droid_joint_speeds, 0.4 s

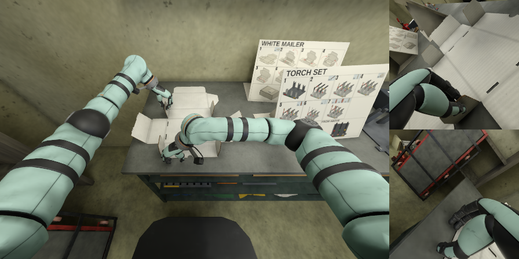R joints 75 30 -71 107 90 -70 17, 373 76 14, 3 -8 -100, -3 100 -8, 34, tips 13 16 105, 18 62 105, 4 62 105. L joints 78 26 -30 36 115 -109 -35, 631 142 60, -6 9 -99, -3 100 9, 1, tips 13 -32 106, 18 -46 106, 3 -45 106. Torso joints 229. Base. Head 0 43. Camera 149 0 487, 63 0 -78, 0 -100 0

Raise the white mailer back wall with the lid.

[0.00, 0.00, 0.00, 0.00, 0.00, 0.00, 0.01, 0.58, 0.000, 0.000, 0.000, 0.000, 0.000, 0.000, 0.000, 0.000, 0.000, -0.38, 0.25, 0.00, 0.96, -0.15, 0.20, 0.25, 1.00, 0.003, -0.034, -0.012, -0.002, 0.012, -0.007, 0.000, 0.011, -0.004, 0.000, 0.000, 0.000, 0.000, 0.00, 0.00]
